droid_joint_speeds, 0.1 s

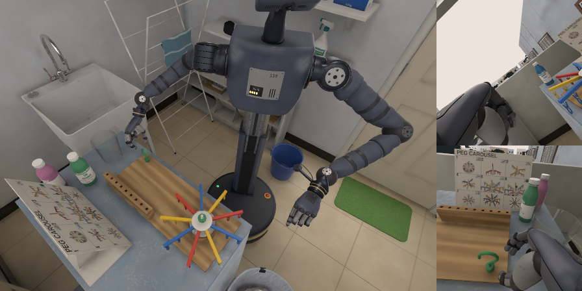R joints -59 24 47 100 96 -36 -13, 191 -550 100, 34 39 -86, 75 -66 -1, 38, tips 14 20 124, 24 74 126, 6 73 126, -10 40 66, -22 39 60. L joints 22 62 -63 117 -51 -25 105, 492 167 194, 56 -31 -77, -67 38 -64, 0, tips 21 -44 80, 17 -47 124, 6 -44 75, -10 -40 66, -22 -39 60. Torso joints 919. Base. Camera 877 -25 1003, -64 -12 -76, -21 98 2

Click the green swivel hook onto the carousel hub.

[0.00, 0.01, 0.00, 0.01, -0.02, 0.01, 0.03, 0.60, 0.000, 0.000, 0.000, 0.000, 0.000, 0.000, 0.000, 0.000, 0.000, 0.000, 0.000, 0.000, 0.000, 0.000, 0.000, 0.01, 0.00, 0.00, 0.00, 0.01, 0.00, -0.01, 1.00, 0.000, 0.000, 0.000, 0.000, 0.000, 0.000, 0.000, 0.000, 0.000, 0.000, 0.000, 0.000, 0.000, 0.000, 0.000, 0.000, 0.000, 0.000, 0.00]
